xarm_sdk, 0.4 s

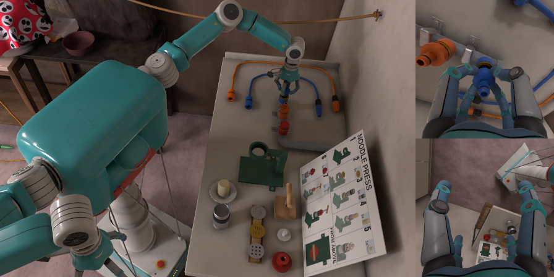R 327 -329 376, 0 0 -100, 0 100 0, 126, tips 0 -73 123, 72 0 123, 0 72 123, -72 0 123. L 376 679 108, 0 0 -100, -100 -5 0, 32, tips 0 21 123, 23 0 123, 0 -25 123, -23 0 123. Base. Camera 659 -439 1147, -32 54 -78, 85 52 1
right.set_servo_cartesian([327.4, -329.0, 375.7, -179.9, -0.1, 180.0])
right.set_gripper_position(850)
right.move_thumb(0.0, -72.6, 123.2)
right.move_index(72.4, 0.0, 123.3)
right.move_middle(0.0, 72.4, 123.3)
right.move_ring(-72.4, 0.0, 123.3)
left.set_servo_cartesian([376.4, 678.6, 108.2, -179.8, -0.2, -87.1])
left.set_gripper_position(218)
left.move_thumb(0.0, 21.2, 123.3)
left.move_index(22.8, 0.0, 122.7)
left.move_middle(0.0, -24.5, 123.0)
left.move_ring(-23.0, 0.0, 123.3)
base.move(0.0, 0.0, 0.0)

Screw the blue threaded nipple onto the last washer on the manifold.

right.set_servo_cartesian([327.3, -329.1, 375.7, -179.9, -0.2, 180.0])
right.move_middle(0.0, 72.3, 123.3)
left.set_servo_cartesian([376.7, 678.6, 94.0, -179.7, -0.2, -87.1])
left.set_gripper_position(115)
left.move_thumb(0.0, 7.8, 117.7)
left.move_index(5.7, -1.0, 114.6)
left.move_middle(-2.0, -5.4, 115.0)
left.move_ring(-3.0, -1.0, 114.2)
